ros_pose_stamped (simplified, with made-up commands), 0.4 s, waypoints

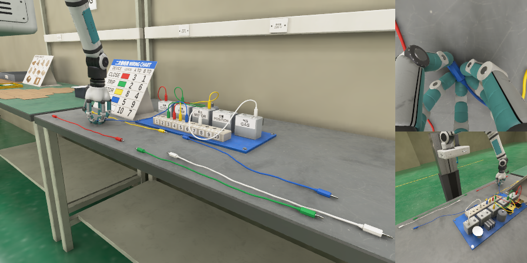R 540 322 17, -4 8 -100, 45 -89 -9, 24, tips 0 -30 147, 11 -3 148, 8 12 147, -9 12 148, -15 -5 147. Camera -80 -672 302, 77 57 -29, 59 -80 2
pose: {position: {x: 0.5396, y: 0.3222, z: 0.0169}, orientation: {x: -0.972, y: -0.231, z: 0.009, w: 0.042}}
gripper: {position: 0.0237}
thumb: {thumb_x: 0.0000, thumb_y: -0.0305, thumb_z: 0.1468}
index: {index_x: 0.0110, index_y: -0.0034, index_z: 0.1475}
middle: {middle_x: 0.0077, middle_y: 0.0117, middle_z: 0.1473}
ring: {ring_x: -0.0086, ring_y: 0.0123, ring_z: 0.1475}
little: {little_x: -0.0151, little_y: -0.0046, little_z: 0.1471}

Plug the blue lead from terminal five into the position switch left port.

pose: {position: {x: 0.5382, y: 0.3221, z: 0.0431}, orientation: {x: -0.972, y: -0.231, z: 0.009, w: 0.042}}
gripper: {position: 0.0146}
thumb: {thumb_x: 0.0000, thumb_y: -0.0038, thumb_z: 0.1327}
index: {index_x: -0.0245, index_y: 0.0076, index_z: 0.1171}
middle: {middle_x: -0.0138, middle_y: -0.0190, middle_z: 0.1182}
ring: {ring_x: 0.0115, ring_y: -0.0155, ring_z: 0.1197}
little: {little_x: 0.0200, little_y: 0.0066, little_z: 0.1197}
